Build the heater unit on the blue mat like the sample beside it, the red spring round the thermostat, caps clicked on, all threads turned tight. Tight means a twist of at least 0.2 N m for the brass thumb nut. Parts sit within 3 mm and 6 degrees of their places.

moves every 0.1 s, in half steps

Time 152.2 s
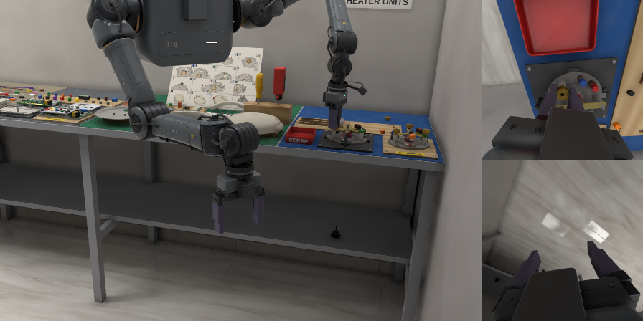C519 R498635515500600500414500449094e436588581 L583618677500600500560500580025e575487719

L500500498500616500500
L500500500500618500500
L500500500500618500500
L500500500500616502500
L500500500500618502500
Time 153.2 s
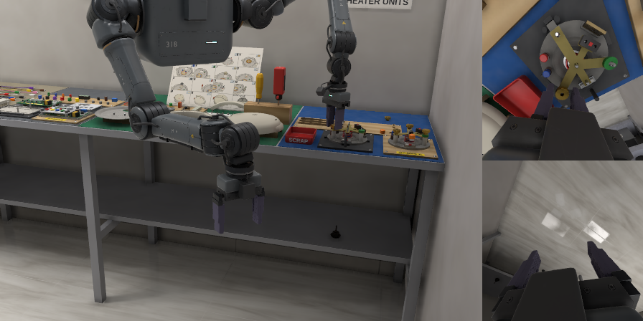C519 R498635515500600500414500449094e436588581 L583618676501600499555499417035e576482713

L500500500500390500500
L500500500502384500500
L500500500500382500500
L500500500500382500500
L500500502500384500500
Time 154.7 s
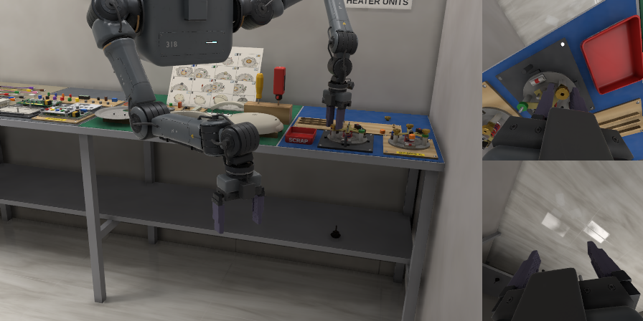C519 R498635515500600500414500449094e436588581 L583618677500600500430500571034e574490723

L500500500500384500500
L500500500502382500500
L500500500502382500500
L500500500500384500500
L500500500500384500500
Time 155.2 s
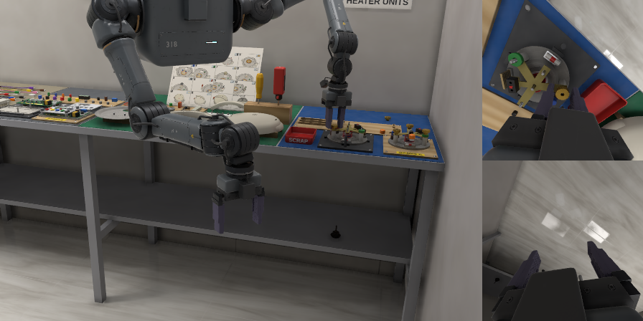C519 R498635515500600500414500449094e436588581 L583618677500600500405500468034e574492725

L500500500500382500500
L500500498500382498481
L498500500500384500500
L498500500500392500500
L500500500500432500500
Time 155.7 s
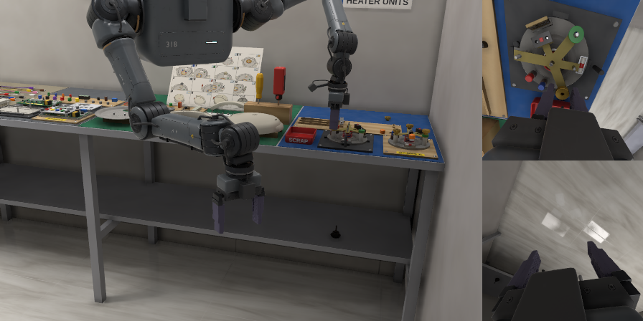C519 R498635515500600500414500449094e436588581 L583618677500600499485499401028e573493727

hold
hold
L500500500500500500500
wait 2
L500500500500550500500
L500500500500600500500
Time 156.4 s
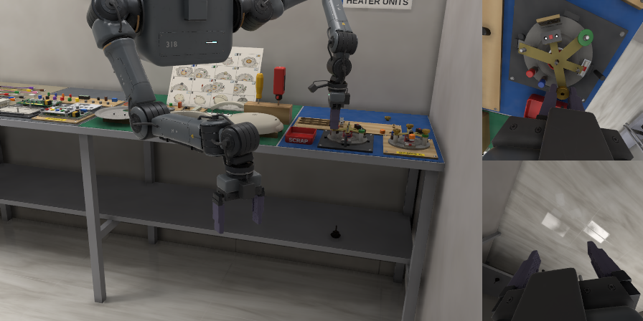C519 R498635515500600500414500449094e436588581 L582618677500600500480500402025e573493727

L502500500500616500500
L500500500500618500500
L500500500500616500500
L500500500500616500500
L500500500500618500500
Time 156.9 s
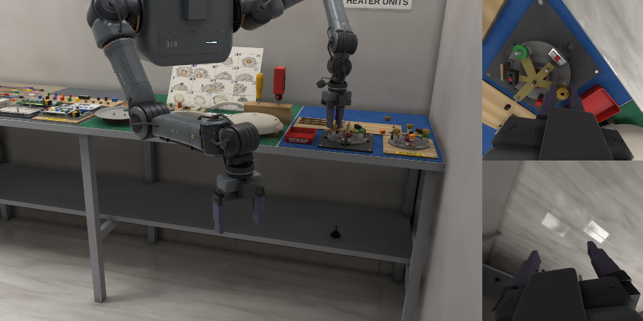C519 R498635515500600500414500449094e436588581 L583618677500600500403500475025e574491725

L500500500500618502500
L500500500500616502500
L500500500500616502500
L500500500500618502500
L500500500500618502500
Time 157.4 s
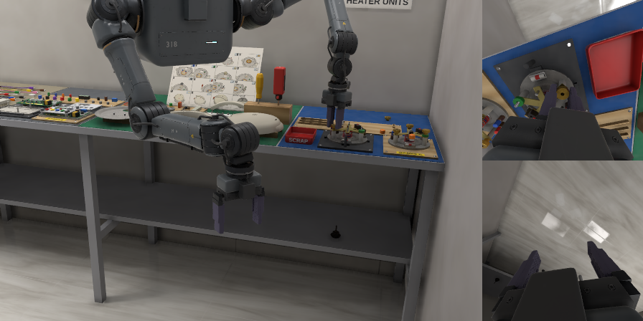C519 R498635515500600500414500449094e436588581 L583618677500600500435500576025e575489722

L500500500500618500500e502500494
L498500500500616500500
L498500500500616500500
L498500500500618500500
L500500500500618500500
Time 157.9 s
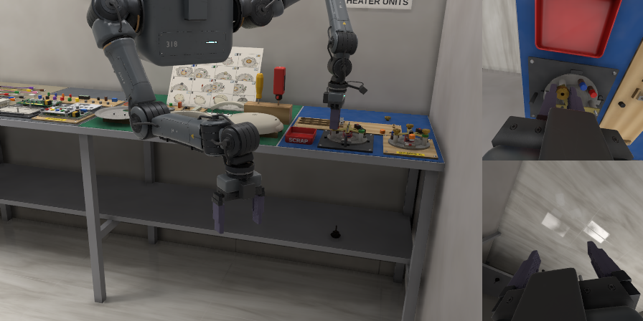C519 R498635515500600500414500449094e436588581 L583618677500600500541500591025e575488720

L500500500500616500500
L500500500500618500500
L500500500500618500500
L500500500500616500500
L500500500500618500500
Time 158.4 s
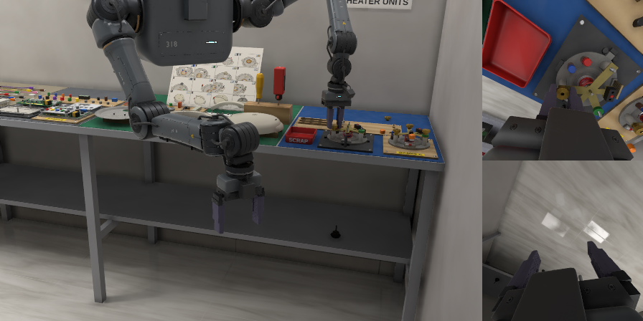C519 R498635515500600500414500449094e436588581 L583618676501600500600499503025e576485717

L500500500500618500500
L500500500500616500510
L500500500500616500509
L500500500500602500500
L502500500500518500500
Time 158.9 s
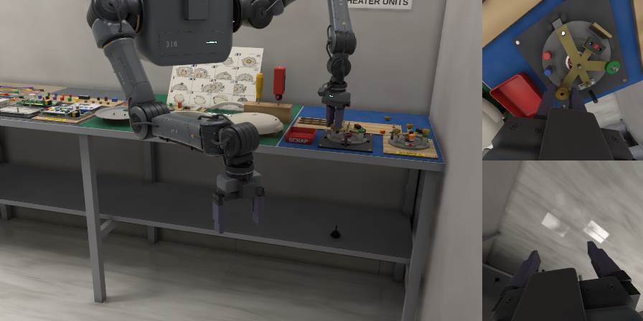C519 R498635515500600500414500449094e436588581 L583618676501600499551499414035e577482713

L500500500502428500500
L500500502502390500500
L500500500500384500500
L500502500500384500500
L500500500500382500500
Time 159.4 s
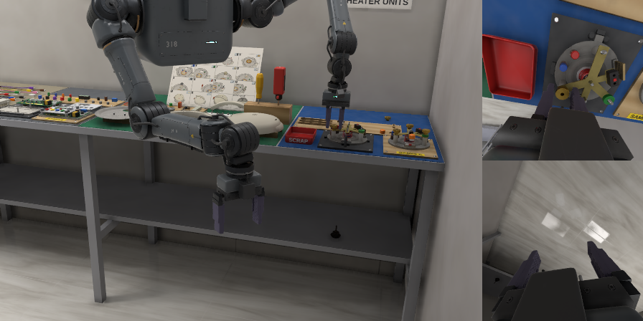C519 R498635515500600500414500449094e436588581 L583618676500600500599500487034e576485716

L500500500500382498500
L500500500500384498500
L500500500500384500500
L500500500500382500500
L500500500500382500500
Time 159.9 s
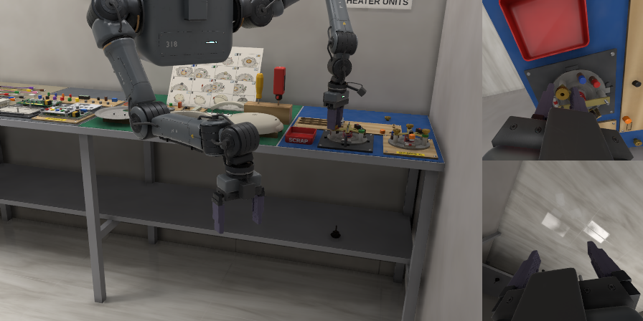C519 R498635515500600500414500449094e436588581 L583618677500600500554500584034e576487720

L500500500500384500500
L500500502500384500500
L500500500502382500500
L500500500502382500500
L500500500500382498500
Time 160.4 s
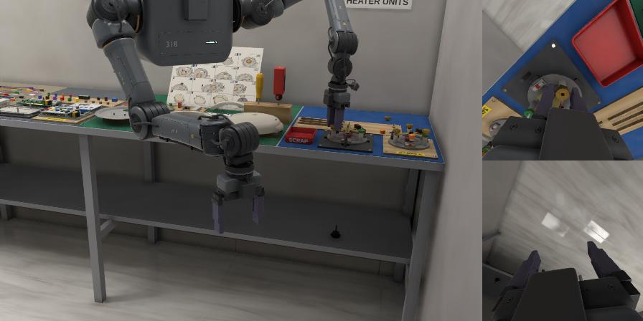C519 R498635515500600500414500449094e436588581 L583618677499600500448499585034e575490722

L500500500500384498500
L498500500500384500500
L500500500500384500500
L500500500500384500500
L500500500500382500500
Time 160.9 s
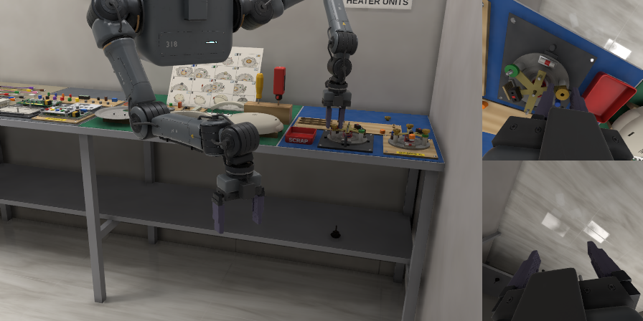C519 R498635515500600500414500449094e436588581 L583618677500600500400500490034e574492725

L500500500500382500500
L500500500500384500500
L500500500500384500500
L500500500500382500500
L500500498500390500481
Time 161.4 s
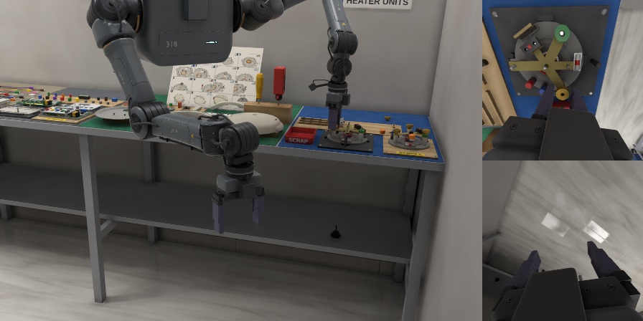C519 R498635515500600500414500449094e436588581 L583618677500600499466499406034e573493727

L500500500500434500500
L500500500500478500500
L500500500
hold
hold
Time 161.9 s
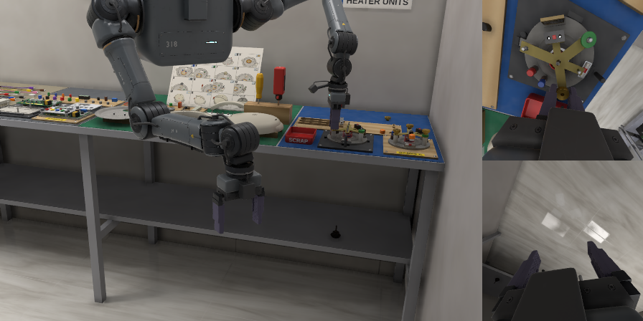C519 R498635515500600500414500449094e436588581 L583618677500600499495499400024e573494727

L500500500500546500500
L500500500500594500500
L500500500500608500500
L500500500500610500500
L500500500500610500500
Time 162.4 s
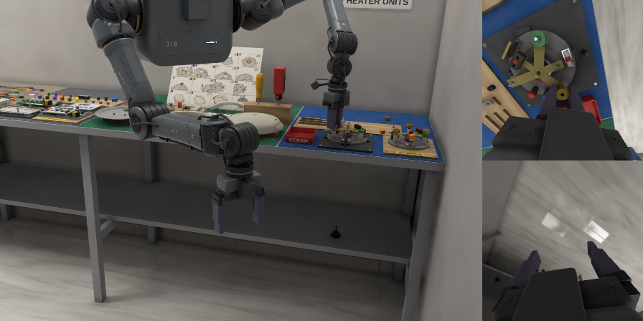C519 R498635515500600500414500449094e436588581 L583618677500600500420500440024e574492726

L500500500500610500500
L500500500500610500500
L500500500500610500500
L500500500500610502500
L500500500500608502500e500500500
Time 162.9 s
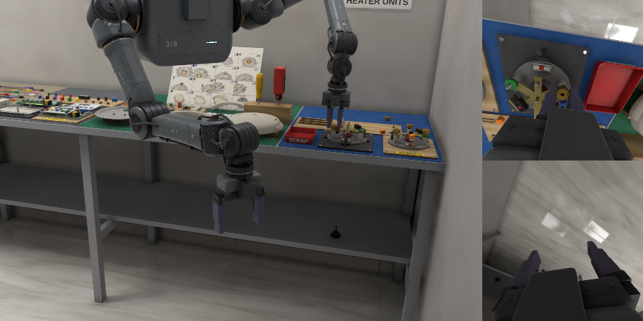C519 R498635515500600500414500449094e436588581 L583618677500600500408500539024e574490723

L500500500500608500500
L500500500500610500500
L500500500500610500500
L502500500500610500500
L502500500500610500500
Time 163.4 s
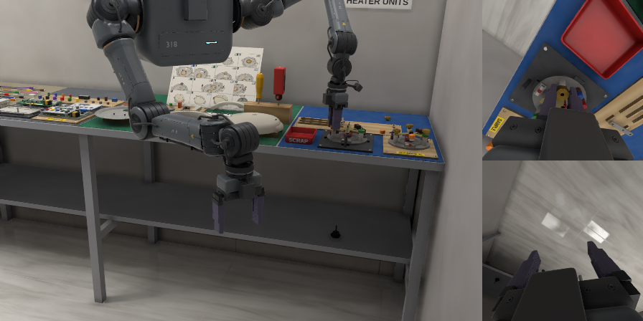C519 R498635515500600500414500449094e436588581 L583618677500600500488500599024e575489722

L502500500500610500500
L500500500502610500500
L500500500502610500500
L500500500500610502500
L500500500500610502500
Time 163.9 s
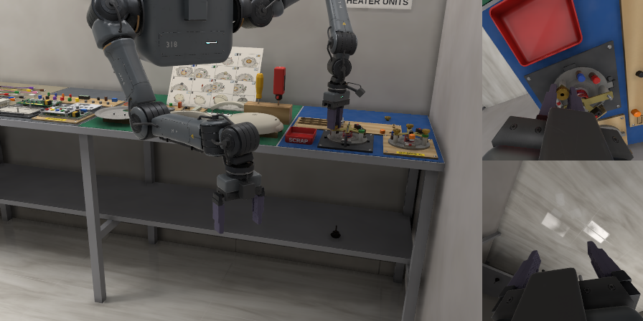C519 R498635515500600500414500449094e436588581 L583618677500600500580500560024e576487719

L500500500500610500500
L500500498500606500500
L500500500500496500500
hold
hold
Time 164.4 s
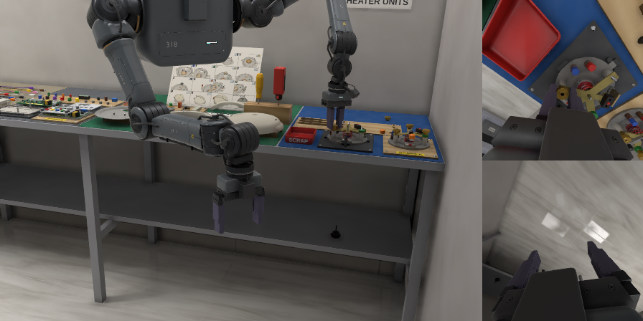C519 R498635515500600500414500449094e436588581 L583618676500600500594500533025e576486718

hold
hold
hold
hold
L498500502500532502500
